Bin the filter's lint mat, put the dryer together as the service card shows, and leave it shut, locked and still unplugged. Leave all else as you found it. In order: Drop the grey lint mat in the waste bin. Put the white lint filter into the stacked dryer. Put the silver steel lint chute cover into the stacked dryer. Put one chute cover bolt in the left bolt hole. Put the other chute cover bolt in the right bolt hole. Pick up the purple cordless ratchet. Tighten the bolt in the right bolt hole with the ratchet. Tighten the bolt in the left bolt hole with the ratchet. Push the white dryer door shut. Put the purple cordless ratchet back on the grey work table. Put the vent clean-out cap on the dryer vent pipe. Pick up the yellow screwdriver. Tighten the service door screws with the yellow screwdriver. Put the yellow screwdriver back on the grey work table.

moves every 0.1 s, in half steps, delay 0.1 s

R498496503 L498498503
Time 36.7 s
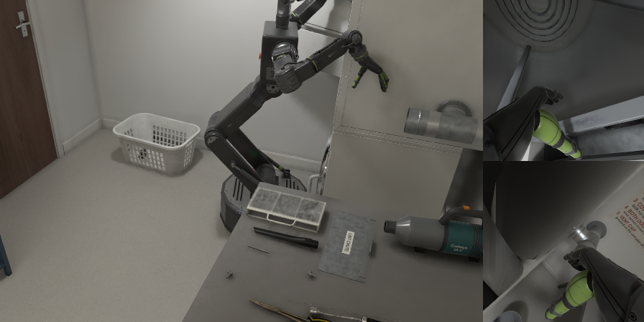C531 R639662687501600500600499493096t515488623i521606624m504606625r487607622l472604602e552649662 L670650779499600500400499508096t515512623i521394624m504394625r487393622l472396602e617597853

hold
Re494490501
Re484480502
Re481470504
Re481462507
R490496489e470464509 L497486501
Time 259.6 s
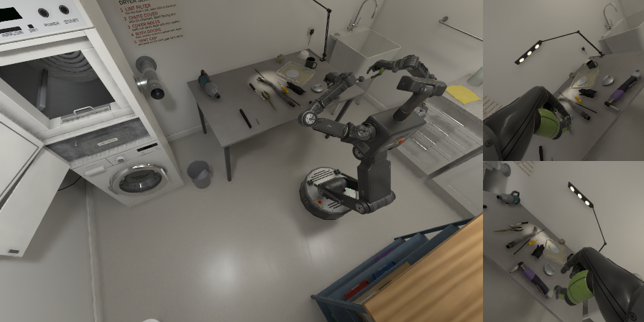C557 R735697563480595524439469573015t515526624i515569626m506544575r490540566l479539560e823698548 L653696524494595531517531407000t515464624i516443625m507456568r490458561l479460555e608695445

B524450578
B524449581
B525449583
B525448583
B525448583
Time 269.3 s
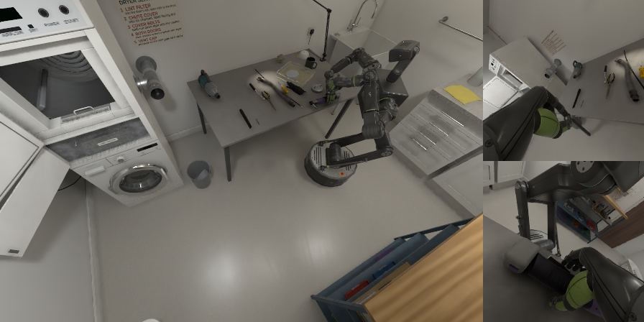C557 R717798616500600500532501405070t515504625i521589626m504589625r488590622l473590609e766722670 L653696511472595513586531459000t517464625i516442625m507456568r490458561l479460555e690695427

R502506500
R500506500 Lt499495499
R502498500
R500498500
R500498498
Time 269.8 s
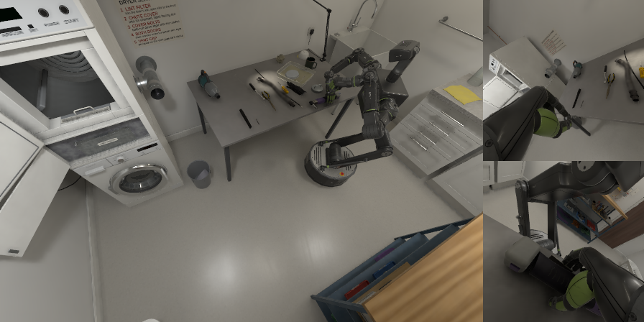C557 R717798617500600500532500405070t515504625i521589626m504590625r488590622l473590609e766722670 L653696511472595513586531459000t516464625i516442625m507456568r490458561l479460555e690695427

hold
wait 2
Rm500499501r500499500l500499500
R500496500t500503500i500496500m500495501r500495500l500495500
Rm500495500l500496500
R500496500m500495500r500495500l499499499
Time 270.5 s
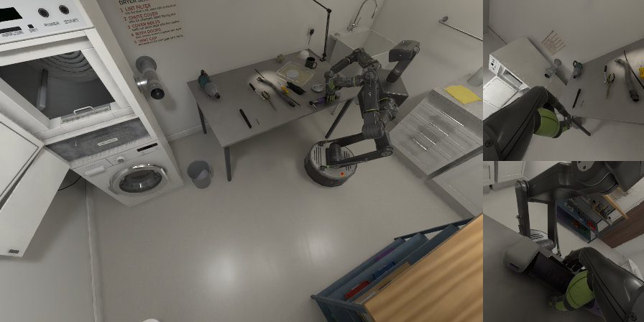C557 R717798617500600500532500405065t515506625i521587626m504586626r488587622l474583611e766722670 L653696511472595513586531459000t516464625i516442625m507456568r490458561l479460555e690695427

Rt500503500i500496500m500495500r500495500l499502499
Ri500496500m500495500r500495500l499503498
Rt500503500i500496500m500495500r500495500l499508498
Rt499503500i500495500m500494500r500495500
Rt499504500i500495500m500494500r500495500
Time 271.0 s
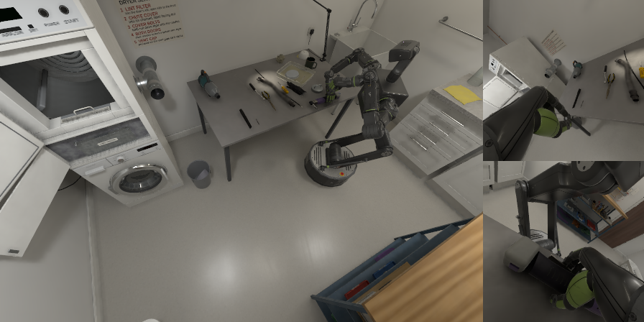C557 R717798617500600500532500405055t515510625i521581626m504579626r488580622l473588610e766722670 L653696511472595513586531459000t516464625i516442625m507456568r490458561l479460555e690695427

Ri500495500m500494500r500495500
Rt500504500i500495500m500494500r500495500
Rt500504500i500494500m500494500r500495500
Rt500504500i500494500m500494500r500495500
Rt500505500i500494500m500499500r500495500
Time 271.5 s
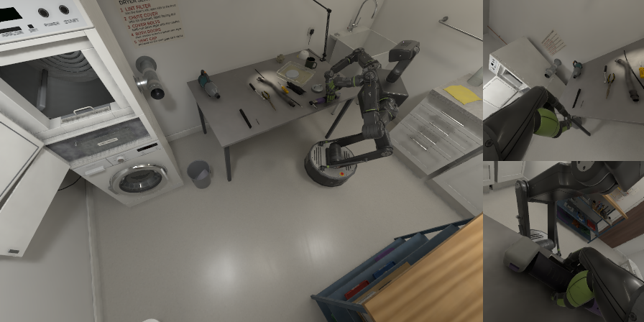C557 R717798617500600500532500405042t515515625i521573626m504570626r488572622l472590609e766722670 L653696511472595513586531459000t516464625i516442625m507456568r490458561l479460555e690695427

Ri500499499m500500499r500498500
Rt501505499i500496499m500497499
Rt501512498i500493498m500494498r500498499
Rt501519496i500489498m500492498r500497499
Ri500489498
Rt501519496i500489498m500493498
hold
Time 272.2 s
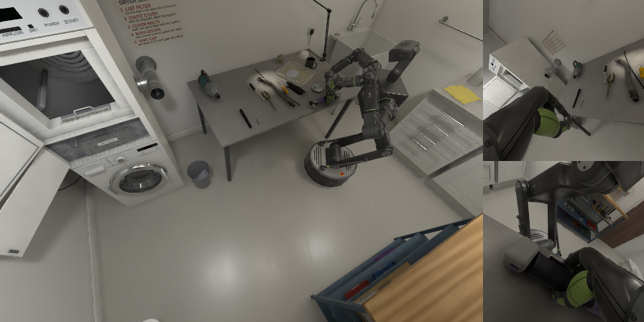C557 R717798617500600501532501405037t515518624i521571625m504569625r488571621l472590609e766722670 L653696511472595513586531459000t516464625i516442625m507456568r490458561l479460555e690695427

hold
hold
R500478498
R497458497498500500500
R495446497
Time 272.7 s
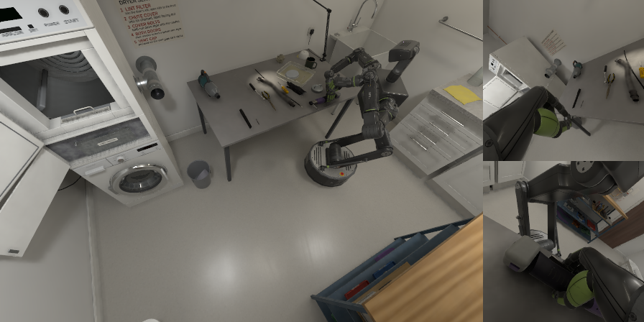C557 R716794616500600500532500405036t515518624i521570625m504569626r487571622l472590609e766721670 L652696511472595513586531459000t516464625i516442625m507456568r490458561l479460555e690695427

R495442497
R493444495
R490448494
R489450494500500500500i499494499m501492498r500496499
R484450493
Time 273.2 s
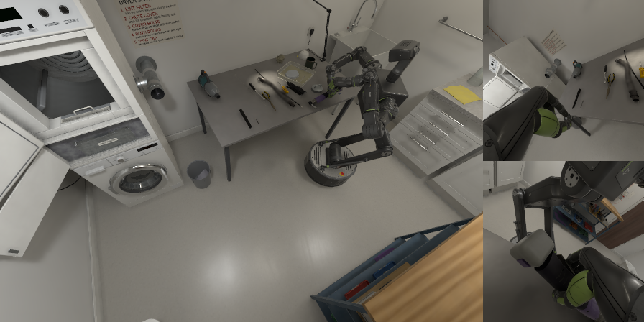C557 R714781616500600500532500405035t516519624i521567625m504569626r487571622l472590609e767718670 L652696511472595513586531459000t516464625i516442625m507456568r490458561l479460555e690695427

R484452493
R482452494
R480452492
R477454491
R477456489t499517496i500497499
